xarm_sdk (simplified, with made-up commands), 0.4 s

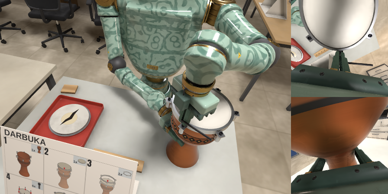R 487 221 129, 63 77 -10, 77 -64 -1, 82. L 575 166 336, -1 1 -100, 71 71 0, 4. Base. Camera 895 109 732, -68 -12 -72, -23 97 5
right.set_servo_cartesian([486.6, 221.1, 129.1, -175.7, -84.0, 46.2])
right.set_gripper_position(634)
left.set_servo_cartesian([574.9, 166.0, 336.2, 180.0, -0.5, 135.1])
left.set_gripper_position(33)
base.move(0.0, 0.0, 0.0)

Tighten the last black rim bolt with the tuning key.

right.set_servo_cartesian([486.1, 221.8, 129.6, -178.4, -84.0, 49.2])
right.set_gripper_position(553)
left.set_servo_cartesian([574.4, 165.3, 335.6, 180.3, -0.2, 128.4])
left.set_gripper_position(0)
base.move(0.0, 0.1, 0.0)
